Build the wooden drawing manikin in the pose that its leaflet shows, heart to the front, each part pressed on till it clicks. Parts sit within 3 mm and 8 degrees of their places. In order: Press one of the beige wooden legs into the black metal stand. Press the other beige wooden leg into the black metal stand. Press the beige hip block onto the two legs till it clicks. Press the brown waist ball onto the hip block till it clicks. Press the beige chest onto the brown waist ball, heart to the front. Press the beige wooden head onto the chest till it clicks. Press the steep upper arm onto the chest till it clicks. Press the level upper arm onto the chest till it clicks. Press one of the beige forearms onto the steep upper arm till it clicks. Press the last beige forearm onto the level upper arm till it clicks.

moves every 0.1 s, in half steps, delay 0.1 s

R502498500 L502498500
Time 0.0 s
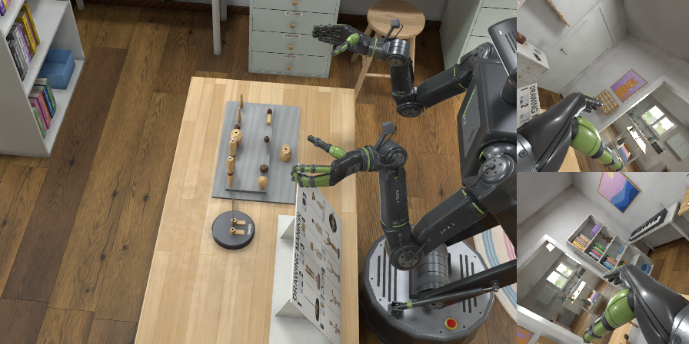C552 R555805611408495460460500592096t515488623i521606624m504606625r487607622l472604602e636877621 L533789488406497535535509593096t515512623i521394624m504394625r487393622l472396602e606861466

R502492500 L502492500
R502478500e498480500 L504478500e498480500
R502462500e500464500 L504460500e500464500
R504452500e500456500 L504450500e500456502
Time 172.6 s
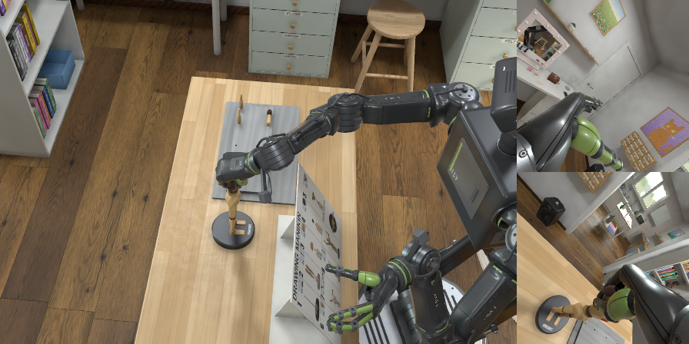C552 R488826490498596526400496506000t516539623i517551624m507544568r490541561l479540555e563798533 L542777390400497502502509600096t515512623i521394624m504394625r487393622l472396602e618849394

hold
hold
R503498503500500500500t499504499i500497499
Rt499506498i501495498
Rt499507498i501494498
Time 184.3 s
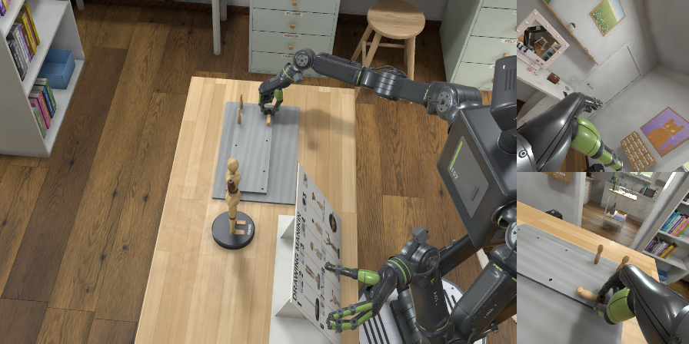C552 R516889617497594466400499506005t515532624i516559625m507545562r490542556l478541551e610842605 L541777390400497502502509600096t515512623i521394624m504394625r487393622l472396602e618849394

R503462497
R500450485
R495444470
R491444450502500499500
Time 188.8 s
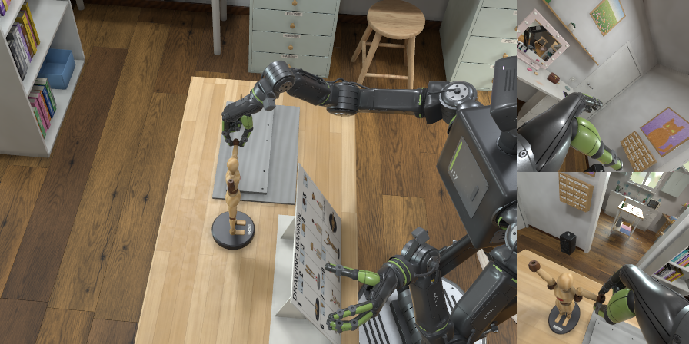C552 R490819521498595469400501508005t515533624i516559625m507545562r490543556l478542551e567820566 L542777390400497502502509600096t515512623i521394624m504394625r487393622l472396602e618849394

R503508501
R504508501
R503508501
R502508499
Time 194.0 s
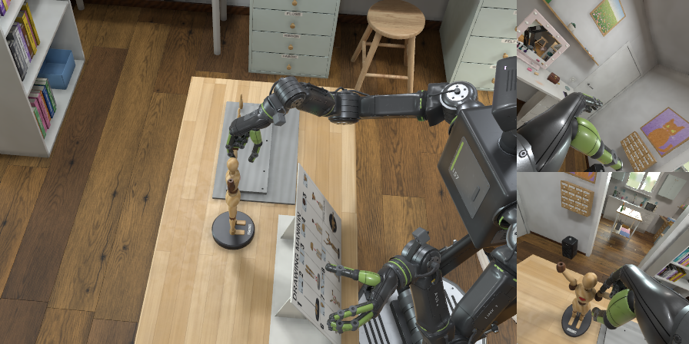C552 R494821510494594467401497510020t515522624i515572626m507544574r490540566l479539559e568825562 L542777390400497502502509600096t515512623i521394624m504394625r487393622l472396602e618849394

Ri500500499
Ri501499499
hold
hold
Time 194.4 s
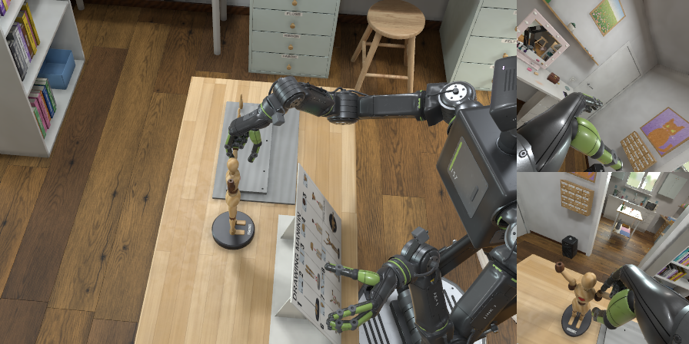C552 R495821510495594466400498510021t515522624i515572625m507544574r490540566l479539559e568825562 L542777390400497502502509600096t515512623i521394624m504394625r487393622l472396602e618849394

R502492499
R502486499
R502482499
R502482499
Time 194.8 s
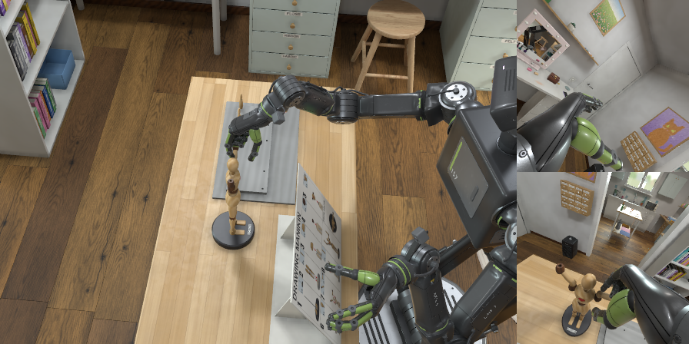C552 R494820510495594466400498510021t515522624i515572625m507544574r490540566l479539559e567824562 L541777390400497502502509600096t515512623i521394624m504394625r487393622l472396602e618849394

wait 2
R503498501
hold
R503492503t500499500
R505472509
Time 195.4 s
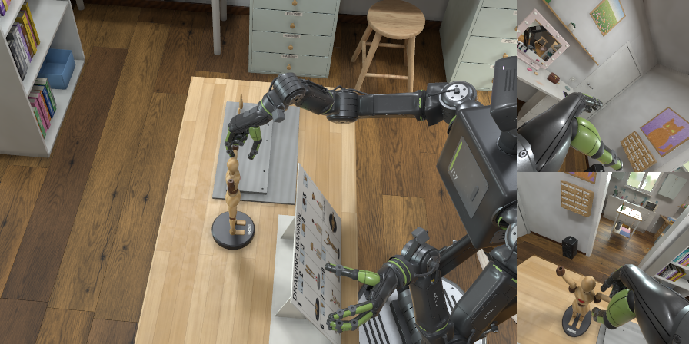C552 R494818510495594466400498510021t515522624i515572625m507544574r490540566l479539559e567823561 L541777390400497502502509600096t515512623i521394624m504394625r487393622l472396602e618849394

R506456525
R508466554496504501500
R510490581492508502500
R509520596491510505500
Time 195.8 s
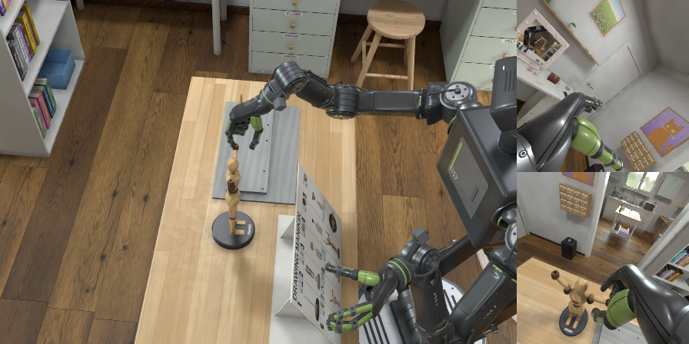C552 R495812516494594466401498511021t515521624i515572625m507544574r490540566l479539559e567820564 L542777390400497502502509600096t515512623i521394624m504394625r487393622l472396602e618849394

R507538598491512505500
R507546598490514503500
R508546598489514504500
R508546594489514505500
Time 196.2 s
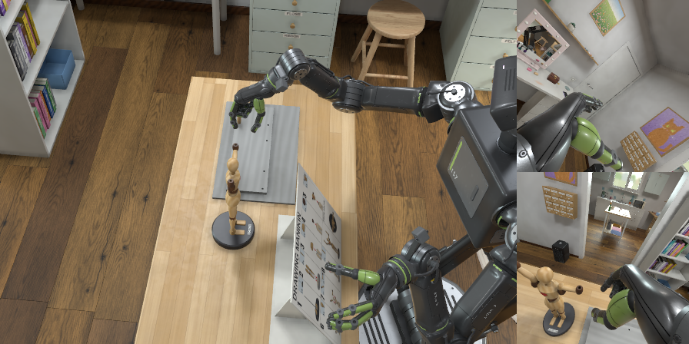C552 R496819537488591460402496520021t515521624i515572625m507544574r490540566l479539559e575829578 L542777390400497502502509600096t515512623i521394624m504394625r487393622l472396602e618849394

R509548596489516505500
R509548596487516506500
R509546596487516506500
R509546596487518506500
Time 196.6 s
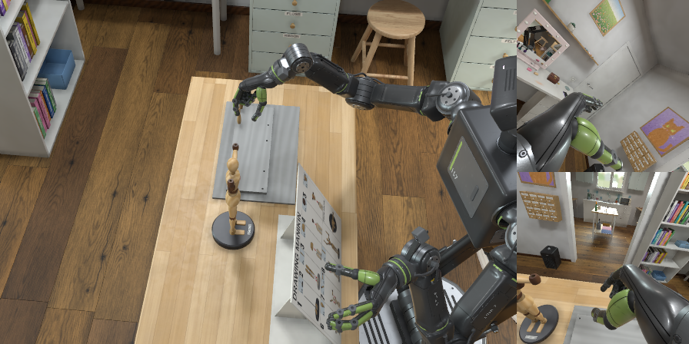C552 R497829558479586453405494532021t515521624i515572625m507544574r490540566l479539559e588837590 L542777390400497502502509600096t515512623i521394624m504394625r487393622l472396602e618849394

R509546596487518506500
R511548595487516506500
R508546594487518506500
R508546594487518506500
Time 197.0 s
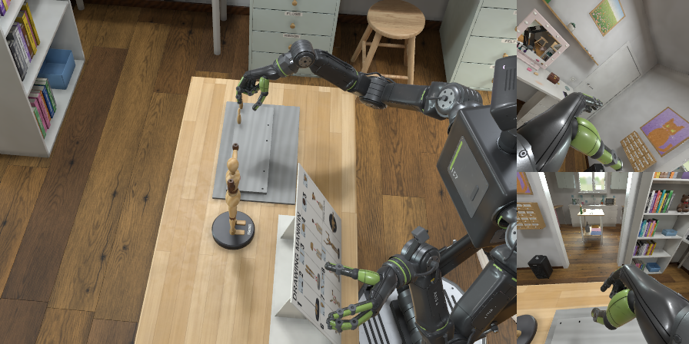C552 R498840579469580448410494544021t515521624i515572625m507544574r490540566l479539559e600844597 L541777391400497502502510600096t515512623i521394624m504394625r487393622l472396602e618849394

R508546594487516506500
R508548594489516505500
R508546594489516505500
R510546593489516505500
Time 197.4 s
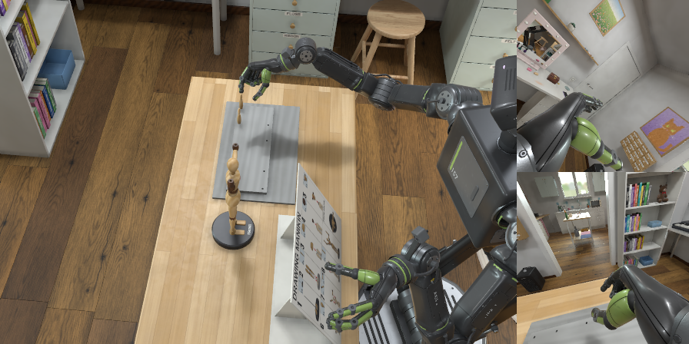C552 R498850601459573445417495556021t515521624i515572625m507544574r490540566l479539559e607847599 L541777391400497502502510600096t515512623i521394624m504394625r487393622l472396602e618849394

R510546593489516505500
R508546594491514505500
R506548588493512504500
R502558566492512502500
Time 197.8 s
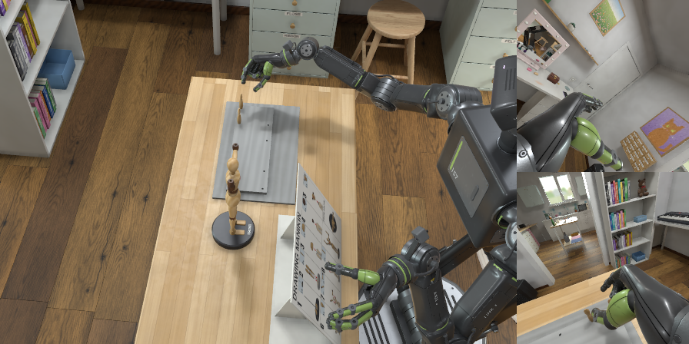C552 R499861622450566444424497565021t515521624i515572625m507544574r490540566l479539559e608847600 L541777391400497502502509600096t515512623i521394624m504394625r487393622l472396602e618849394

R498566540494510502500
R493560513
R494546495
R498524492
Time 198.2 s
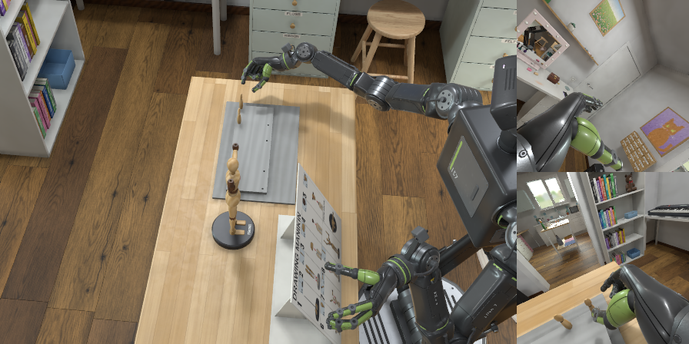C552 R498875632446563444428499569021t515521624i515572625m507544574r490540566l479539559e604846598 L541777391400497502502509600096t515512623i521394624m504394625r487393622l472396602e618849394

hold
hold
hold
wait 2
R501494497
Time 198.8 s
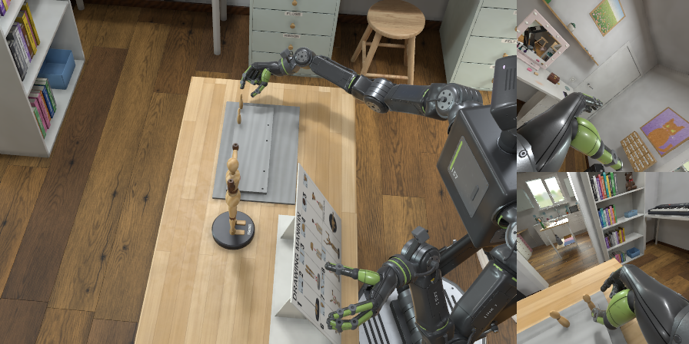C552 R498878632446563445428499570021t515521624i515572625m507544574r490540566l479539559e603846597 L541777391400497502502510600096t515512623i521394624m504394625r487393622l472396602e618849394

hold
R503494497
hold
hold
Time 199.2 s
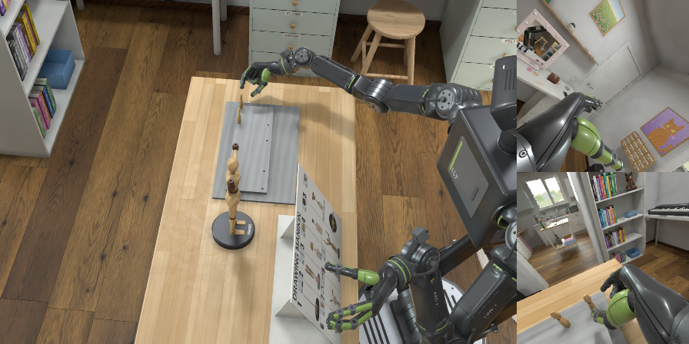C552 R498878631446563445428499570021t515521624i515572625m507544574r490540566l479539559e603846597 L541777391400497502502509600096t515512623i521394624m504394625r487393622l472396602e618849394

R501500497t500501500
R490512487t500505500i500496500
R480522475500498500500
R477524472t500504500i500496500
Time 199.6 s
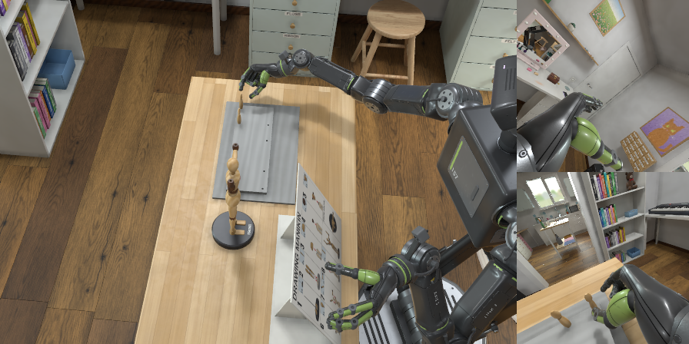C552 R496880630446563445428499569018t515524624i515570625m507544574r490540566l479539559e602846596 L542777391400497502502510600096t515512623i521394624m504394625r487393622l472396602e618849394

R480522475t500504500i500496500
R491512486i500496500
Rt500505499i500495499
R504496499t502519494i503481494m500500498r500500498l500500498
